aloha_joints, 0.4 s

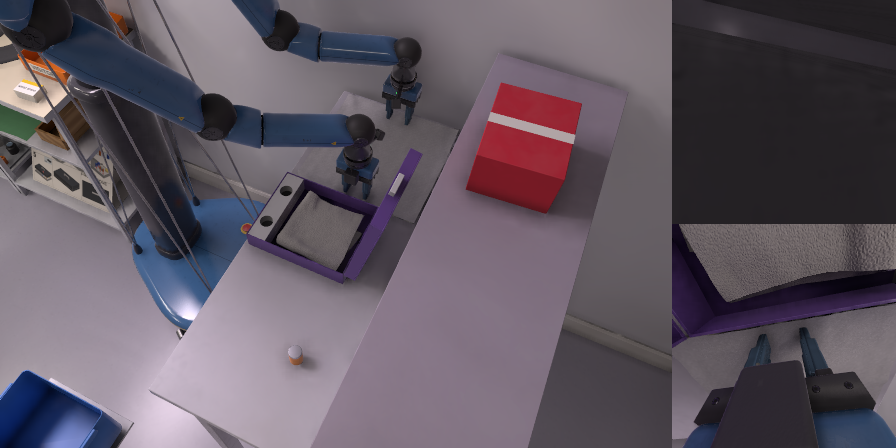R joints -32 36 46 0 -82 122, 549 77 16, 0 1 -100, -100 0 0, 44. L joints 17 23 68 0 -91 73, 550 360 16, 0 0 -100, 100 0 0, 44. Torso joints 790. Base. Camera 882 -717 1195, -24 48 -84, 90 44 -1
[0.299, 0.397, 1.193, 0.002, -1.587, 1.272, 0.47, -0.555, 0.633, 0.799, 0.004, -1.428, 2.123, 0.46, 0.790, 0.000, 0.000, 0.000]

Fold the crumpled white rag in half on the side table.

[0.299, 0.400, 1.175, 0.001, -1.574, 1.272, 0.36, -0.554, 0.639, 0.772, 0.004, -1.408, 2.121, 0.36, 0.790, 0.000, 0.000, 0.000]
